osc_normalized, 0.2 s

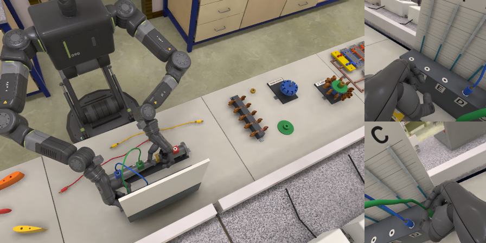R 759 -81 132, 39 77 -51, 85 -51 -12, 0, tips 18 37 105, 19 55 107, 7 43 70, -10 40 62, -21 40 56. L 701 59 109, 55 -53 -64, -69 -72 0, 13, tips 17 -28 106, 17 -67 108, 6 -43 74, -10 -40 66, -21 -39 59. Base. Camera 1047 -113 1120, -41 31 -86, 50 86 7

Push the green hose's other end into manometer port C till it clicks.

[-0.001, -0.006, -0.041, 0.000, 0.000, 0.000, 1.00, 0.000, 0.000, 0.000, 0.000, 0.000, 0.000, 0.000, 0.000, 0.000, 0.000, 0.000, 0.000, 0.000, 0.000, 0.000, 0.000, 0.000, 0.000, 0.000, 0.000, 0.000, 0.73, 0.000, 0.000, 0.000, 0.000, 0.000, 0.000, 0.000, 0.000, 0.000, 0.000, 0.000, 0.000, 0.000, 0.000, 0.000, 0.000, 0.000, 0.000]
